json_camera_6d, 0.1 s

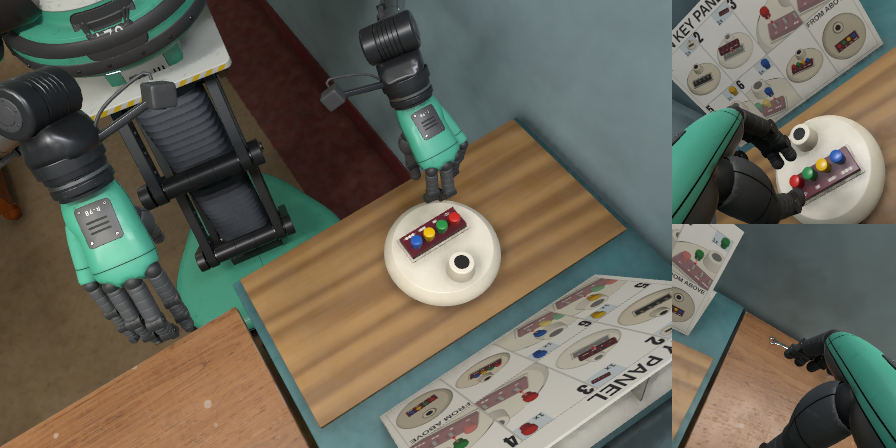R -187 60 592, 13 46 88, 38 80 -48, 96, tips 15 -12 123, 21 106 124, 4 106 125, -13 107 122, -28 104 102. L 132 -62 801, 12 48 87, -50 -73 47, 27, tips 15 -26 125, 24 -67 125, 6 -68 125, -10 -41 66, -22 -40 58. Base. Camera 863, -13 -46 -88
{"right": {"position": [-0.187, 0.060, 0.592], "rotation": [0.918, -0.391, 0.071, 0.376, 0.795, -0.476], "gripper": 0.096, "thumb": [0.015, -0.012, 0.123], "index": [0.021, 0.106, 0.124], "middle": [0.004, 0.106, 0.125], "ring": [-0.013, 0.107, 0.122], "little": [-0.028, 0.104, 0.102]}, "left": {"position": [0.132, -0.062, 0.801], "rotation": [-0.855, 0.495, -0.152, -0.504, -0.727, 0.467], "gripper": 0.027, "thumb": [0.015, -0.026, 0.125], "index": [0.024, -0.067, 0.125], "middle": [0.006, -0.068, 0.125], "ring": [-0.010, -0.041, 0.066], "little": [-0.022, -0.040, 0.058]}, "base": [0.000, 0.000, 0.000]}

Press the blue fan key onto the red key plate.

{"right": {"position": [-0.187, 0.061, 0.592], "rotation": [0.918, -0.391, 0.072, 0.376, 0.795, -0.476], "gripper": 0.096, "thumb": [0.015, -0.012, 0.123], "index": [0.021, 0.106, 0.124], "middle": [0.004, 0.106, 0.125], "ring": [-0.013, 0.107, 0.122], "little": [-0.028, 0.104, 0.102]}, "left": {"position": [0.134, -0.069, 0.800], "rotation": [-0.855, 0.498, -0.145, -0.505, -0.734, 0.454], "gripper": 0.027, "thumb": [0.015, -0.026, 0.125], "index": [0.024, -0.068, 0.125], "middle": [0.006, -0.068, 0.125], "ring": [-0.010, -0.040, 0.065], "little": [-0.021, -0.040, 0.059]}, "base": [0.000, 0.000, 0.000]}
